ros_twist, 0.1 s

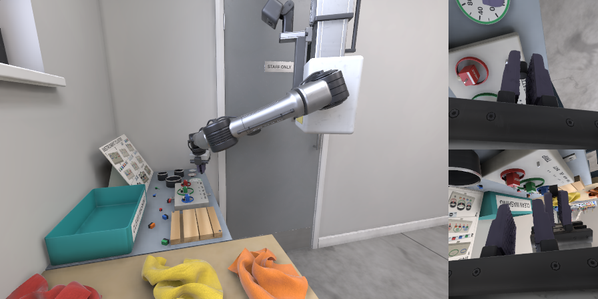R 609 -85 983, 0 71 -70, -100 0 1, 23. L 562 -8 953, 0 -28 -96, -100 -3 1, 11. Base. Camera 219 974 1292, 21 -95 -22, -98 -22 -1

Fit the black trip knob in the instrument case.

right_twist: {linear: {x: 0.143, y: -0.001, z: 0.019}, angular: {x: 0.00, y: 0.00, z: 0.00}}
right_gripper: {position: 0.023}
left_twist: {linear: {x: 0.044, y: 0.025, z: -0.079}, angular: {x: 0.62, y: 0.01, z: 0.02}}
left_gripper: {position: 0.000}
cmd_vel: {linear: {x: 0.000, y: 0.000}, angular: {z: 0.00}}
